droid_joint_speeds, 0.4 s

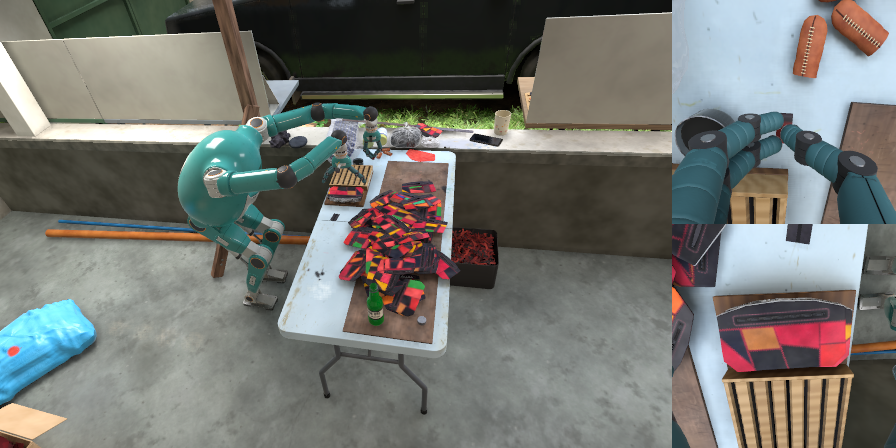R joints 130 33 -73 65 96 -97 -120, 591 18 110, -1 0 -100, -100 -2 1, 126, tips 0 -96 131, 12 95 133, -12 95 133. L joints 112 63 -66 56 -92 95 20, 669 341 52, 0 0 -100, 100 2 0, 0, tips 0 6 144, 12 -9 146, -12 -9 146. Torso joints 289. Base. Camera 1077 -1576 1312, -25 71 -66, 97 23 -11

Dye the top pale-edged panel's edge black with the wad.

[0.00, 0.00, 0.00, 0.00, 0.00, 0.00, 0.00, 0.00, 0.000, 0.011, 0.007, 0.000, -0.007, 0.005, 0.000, -0.008, 0.005, -0.26, 0.50, 0.35, 0.66, 0.56, -0.05, 0.18, 1.00, 0.000, -0.005, -0.004, 0.000, 0.005, -0.002, 0.000, 0.005, -0.004, 0.000, 0.000, 0.000, 0.000]
